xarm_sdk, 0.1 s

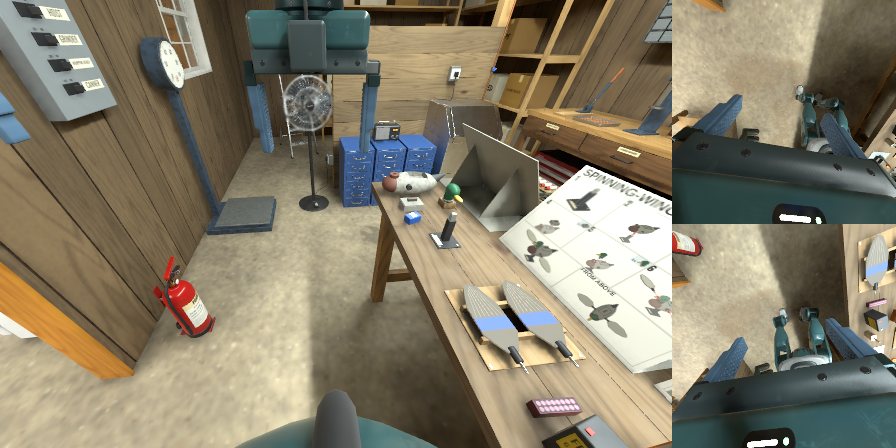R 415 26 1301, 0 0 -100, 0 -100 0, 110. L 392 427 1320, 0 0 -100, 0 -100 0, 110. Base. Head 0 37. Camera 116 0 1399, 80 0 -61, 0 -100 0
right.set_servo_cartesian([415.2, 25.9, 1300.8, -179.9, 0.0, 0.0])
right.set_gripper_position(850)
left.set_servo_cartesian([391.9, 427.0, 1319.9, 180.0, 0.1, 0.0])
left.set_gripper_position(850)
base.move(0.0, 0.0, 0.0)
head.move(0.1, 37.3)

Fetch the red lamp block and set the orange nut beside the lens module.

right.set_servo_cartesian([415.2, 25.8, 1300.8, -179.9, 0.0, 0.0])
left.set_servo_cartesian([391.9, 426.9, 1320.0, 180.0, 0.0, 0.0])
base.move(1.1, 0.6, -5.8)
head.move(0.2, 37.2)
